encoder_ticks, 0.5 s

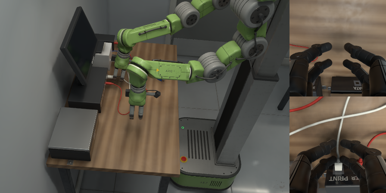R joints -28 15 38 32 23 -92 -35, 569 37 38, 17 0 -99, -1 100 0, 5, tips 19 -8 147, 18 12 146, -18 11 147, -18 -10 147. L joints 19 -17 58 65 50 -134 -59, 452 329 112, 0 0 -100, -1 100 0, 22, tips 18 19 147, 18 -19 146, -18 -19 146, -18 19 146. Torso joints 793. Base. Camera 419 1145 1086, 0 -69 -73, -100 -7 6
1733,2217,2486,2417,2307,1005,1650,5,19,-8,147,18,12,146,-18,11,147,-18,-10,147,2268,1854,2710,2786,2612,523,1375,22,18,19,147,18,-19,146,-18,-19,146,-18,19,146,793,0,0,2048

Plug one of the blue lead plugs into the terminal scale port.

1733,2218,2486,2417,2307,1005,1650,0,19,0,147,18,5,146,-18,9,146,-18,-6,146,2268,1854,2710,2785,2612,523,1375,22,18,19,147,18,-19,146,-18,-19,146,-18,18,146,793,0,0,2048
